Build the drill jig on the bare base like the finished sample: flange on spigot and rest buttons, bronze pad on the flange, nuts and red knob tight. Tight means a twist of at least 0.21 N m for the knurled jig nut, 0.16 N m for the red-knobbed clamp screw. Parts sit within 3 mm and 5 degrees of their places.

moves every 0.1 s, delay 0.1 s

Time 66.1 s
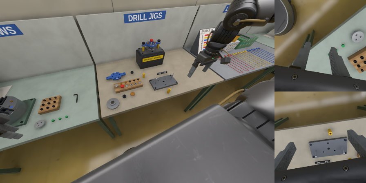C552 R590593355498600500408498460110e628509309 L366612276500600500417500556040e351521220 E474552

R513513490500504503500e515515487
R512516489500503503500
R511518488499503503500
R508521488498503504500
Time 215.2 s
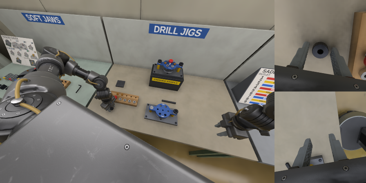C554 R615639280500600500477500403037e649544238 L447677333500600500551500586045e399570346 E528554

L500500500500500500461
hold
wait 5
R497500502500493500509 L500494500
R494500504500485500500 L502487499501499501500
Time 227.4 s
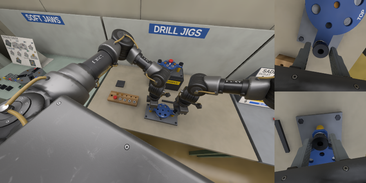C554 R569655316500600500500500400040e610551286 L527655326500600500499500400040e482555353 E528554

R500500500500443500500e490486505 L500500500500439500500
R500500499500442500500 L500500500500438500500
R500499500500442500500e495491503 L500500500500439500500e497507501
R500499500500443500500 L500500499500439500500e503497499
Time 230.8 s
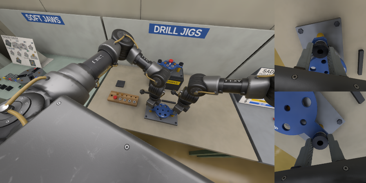C554 R569654316501600500578500563031e609550286 L527654326500600500568500573031e482554353 E528554

R500500500500557500500 L500500500500561500500
R501500500500558500500 L499500500500561500500e506488497
R501500500500557500500 L499500500500561500500
R501500500500557500500 L499500500500561499500
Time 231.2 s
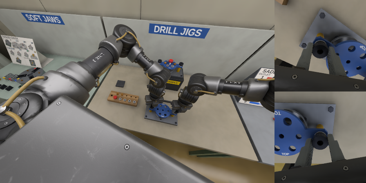C554 R569655316500600500600500493031e611555285 L527655326500600500600500502031e485550352 E528554

R501500500500558500500 L499500500500561499500
R501500500500558500500e504510497 L499500500500562499500e502497500
R501500500500557500500 L499500500500561500500
R502500500500557499500e501500499 L499500500500561500500
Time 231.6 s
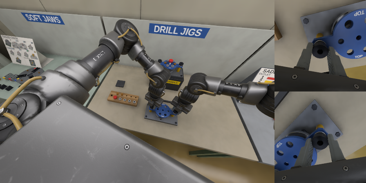C554 R569655316500600499568500427031e612560283 L527655326500600500571500429031e487546351 E528554

R502500500500558499500 L499500500501561500500e500501500
R502500500500557499500e500499500 L499500500501561500500
R502500499500557499500e501497500 L499500500500561500500e498503502
R502500499500558499500 L499500500500562500500e498503501
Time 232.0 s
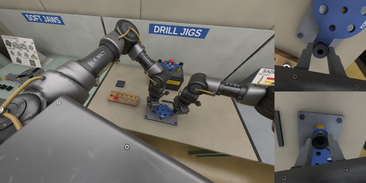C554 R569655316500600499501499400031e613561283 L527655326500600500499500400031e487546351 E528554

R502500499500558499500e499497501 L499500500500561500500
R502500499500558500500e501499500 L499500500500561500500e499501501
R502500499500557500500 L499500500501561500500
R501500499500557500500e502500499 L499500500501561500500
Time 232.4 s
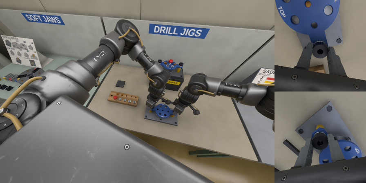C554 R569655316499600500432499427031e613561283 L527655325500600500427500432031e487546351 E528554

R501500498500557500500 L499500500500561500500
R501500498499557500500e501502499 L499500500500561500500
R501500498499546500510 L499500500500549500510
R501500498499526500509 L499500500501528500509
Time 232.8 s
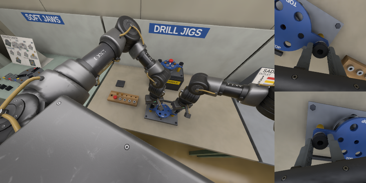C554 R569654316499600501400499493031e614561282 L527654325500600499400500504031e489543349 E528554

hold
R499500500500501500500
R499500500500489500500 L500500501500488500500
R499500500500468500500 L500500501499467500500
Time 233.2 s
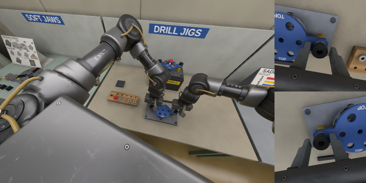C554 R569655316499600500401499516040e614563282 L527655326500600500404500529040e490542349 E528554

R500500500500451500500 L500500500499448500500
R500500500500444500500e495486505 L500500499500440500500
R500500500500442500500 L500500500500438500500
R500499500500442500500 L500500500500439500500
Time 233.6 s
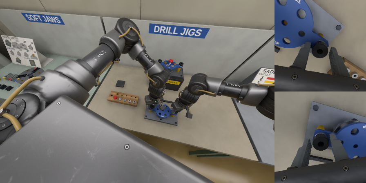C554 R569655316499600500406499465040e613560283 L527655326500600499404500474040e487545351 E528554

R500500499500442500500 L500500500500439500500
R500499500500442500500e495486504 L500500500500439500500
R500500500500443500500 L500500500500439500500
R500499500500442500500 L500500500500438500500
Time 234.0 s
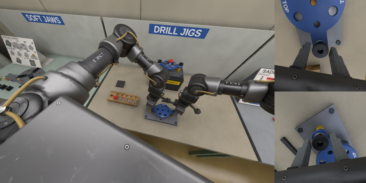C554 R569655316500600499456499410040e611555285 L527655326500600500452500412040e484551352 E528554

R500499500500442500500e493486504 L500499500500438500500e495509502
R500499500500442500500 L500500500500439500500
R500500500500443500500 L500500499500439500500
R500500500500443500500 L500501499500439501500
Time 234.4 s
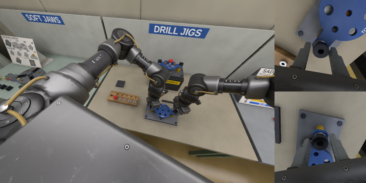C554 R569655316500600499530499405040e609550286 L527655326501600500530500404040e482555353 E528554

R500500500500443500500e492485504 L500500500500439500500
R500500500500442500500e496492502 L500500500500438500500
R500500500500442500500 L500500500500438500500e496508501
R500500499500442500500e502502499 L500500500500438500500e500502500
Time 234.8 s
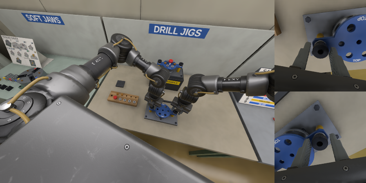C554 R569655316501600500587499451040e606546288 L527655326500600500589500455040e480559354 E528554

R501499500500442500500 L501499500500439500500e501496500
R500500500500443500500e502502499 L500499500500439500500
R500499501500443500500e502501499 L500500499499439500500e499503500
R499500500500443500500 L499501499499439500500e500500500
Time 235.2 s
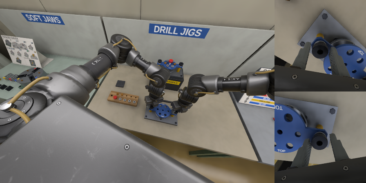C554 R569655316501600500597499525040e605545288 L527655326500600501594500534040e480560354 E528554

R500499500500442500500e502500499 L500500500499439500500e503496499
R500500500500442500500 L500499500500439500500
R500501499500443500500e504504498 L500500500500439501500e500500500
R500500500500442500500 L500500500500439500500e500500500
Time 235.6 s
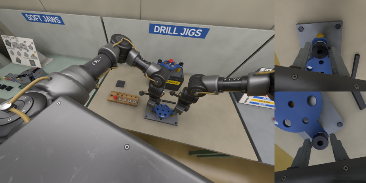C554 R569655316500600500554499584040e606545287 L527655326500600500542500591040e480560354 E528554

R500500500500454500500 L500500500500451500500
R500499500500474500500 L500500499499472500500
hold
hold
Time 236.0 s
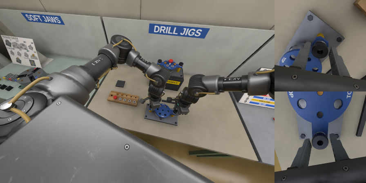C554 R569655316500600501497499600040e605544288 L527655326500600500479500598040e480560354 E528554

hold
R500500500500500500460 L500500500501500500460
hold
hold
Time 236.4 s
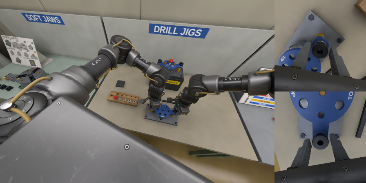C554 R569655316500600501496499600040e605544288 L527655326500600500478500598040e480561354 E528554

hold
hold
hold
R500500499500504500500 L500499500500504500500
R500500499500521500500 L500499500500523500500
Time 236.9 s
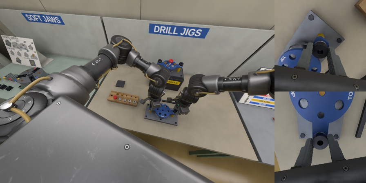C554 R569655316500600501496499600031e605544288 L527655326500600500478500598031e480561354 E528554

R500500499500541500500 L500499500500543500500e504491499
R500500500500554500500 L500500500500557500500
R500500500500558500500 L500500500500561500500
R500500500500558500500 L500500500500561500500e505486499
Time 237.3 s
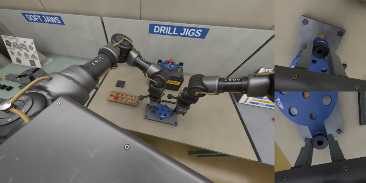C554 R569655316501600501538499593031e607547287 L527656326500600500523500597031e481559353 E528554

R500500500500558500500 L500500500500561500500
R500500500500558500500 L500500500500562500500
R500500500500558500500 L500500500501562500500
R500500500500557500500 L500500500501561500500e507488498
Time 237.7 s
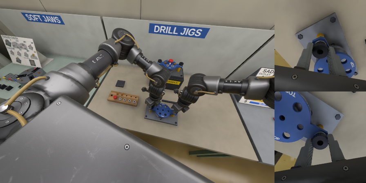C554 R569655316501600500591499541031e610552286 L527655326500600500586500551031e483553353 E528554

R501500500501557500500 L499500500500561500500
R501500500501558500500 L499500500500562500500
R501500500500558500500e504510497 L499500500500561500500e506488498
R501500500500558500500 L499500500500561499500
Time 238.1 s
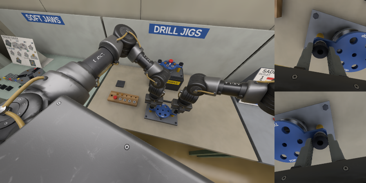C554 R569655316501600500595499468031e612558284 L527655326500600500596500474031e485550352 E528554

R501500500500558500500 L499500500500561499500
R501500500500558500500e502503498 L499500500500561499500e500498499
R502500500500558500500 L499500500500562500500
R502500500500557500500e501500499 L499500500500561500500e498502500
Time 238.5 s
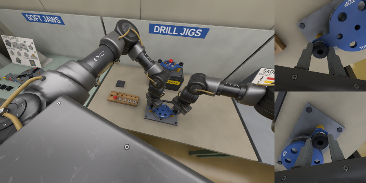C554 R569655316500600499546499411031e612561283 L527655326500600500548500412031e487546351 E528554

R502500499500557500500e501498500 L499500500500561500500e499502501
R502500499500558499500 L499500500500561500500
R502500499500558499500e500498500 L499500500500561499500e497502501
R502500499500558499500e499498501 L499500500500561499500
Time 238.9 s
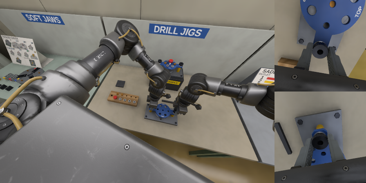C554 R569655316499600500474499404031e613561283 L527655325500600500471500404031e487546351 E528554

R502500499500557500500 L499500500500561500500e500500500
R501500499500558500500e501501499 L499500500501562500500e499502500
R501500499500558500500e499500501 L499499501501561500500
R501500498499558500500 L499499501501562500500
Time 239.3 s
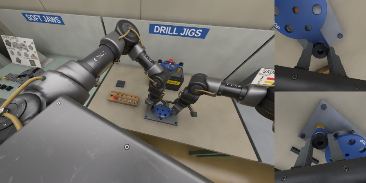C554 R569655316499600500415499448031e613562282 L527656325500600499411500455031e487547351 E528554

R501500498499554500510 L499499501501557500510
R501500498499537500509 L499499501501539500509
L499499501500518500500
L500500500500504499500
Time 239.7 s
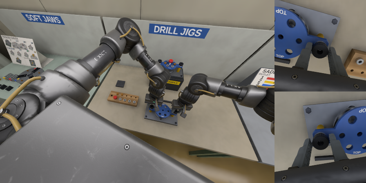C554 R569655316500600500401500513041e614564282 L527655326499600500403499524041e489544350 E528554

R499500500500496500500 L500500500500496499500
R499500500500479500500e499492502 L500500500500477500500
R500500500500459500500 L500500500500457500500
R500500500500446500500 L500500500500443500500
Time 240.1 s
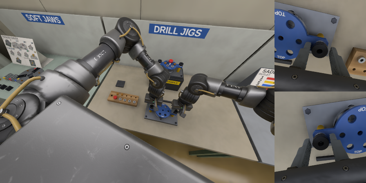C554 R569655316499600500400499508040e614563282 L527655326500600500402500519040e488544350 E528554

R499500500500442500500 L500500499500439500500
R499500500500442500500e496488504 L500500500500438500500
R500500499500442500500 L500500500500438500500
R501500500500443500500 L500500500500439500500
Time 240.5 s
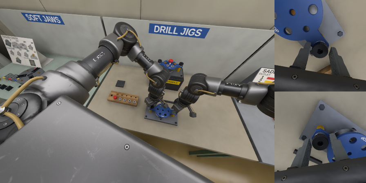C554 R569655316500600500420499439040e612559284 L527655326500600500416500445040e485549352 E528554

R500499500500443500500e494485504 L500500499500439500500e497510502
R500499500500443500500 L500500500500439500500
R500499500500442500500 L500500500500438500500
R500501500500442500500 L500500500499438500500
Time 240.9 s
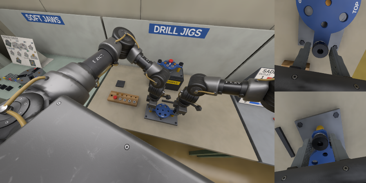C554 R569655316500600500483500401040e610554285 L527655326500600500481500402040e483553353 E528554

R500500500500442500500e492486504 L500500500499439500500e496509501
R500500500500443500500 L500500500500439500500
R500499500500442500500 L500500500500439500500
R500499500500442500500 L500500499500438500500
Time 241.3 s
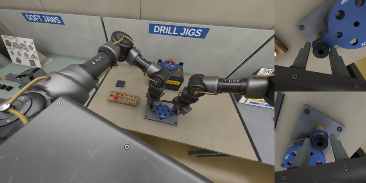C554 R569655316500600499555499417040e608549287 L527655326500600500557500418040e481557353 E528554

R500499500500442500500e496492502 L500500500500438500500
R500500500500443500500 L500500500500438501500e502501499
R500500500500442500500e502501499 L500500500500438500500e503497499
R500500500500442500500 L500500500500439500500
